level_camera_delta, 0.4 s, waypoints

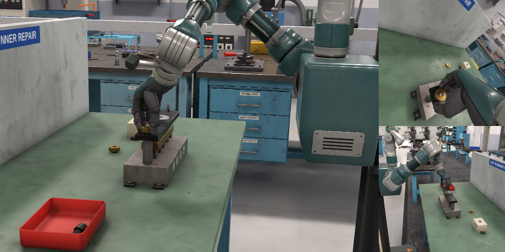R -93 309 1224, 1 100 -1, -57 2 82, 39, tips 15 20 124, 21 73 125, 4 74 125, -12 74 122, -28 76 109. Base. Camera 450, 1 24 97, 100 -2 0

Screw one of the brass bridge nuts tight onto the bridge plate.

R502500500499414501487t501505500i500496500m500497500r500493500l500493500 B500500500
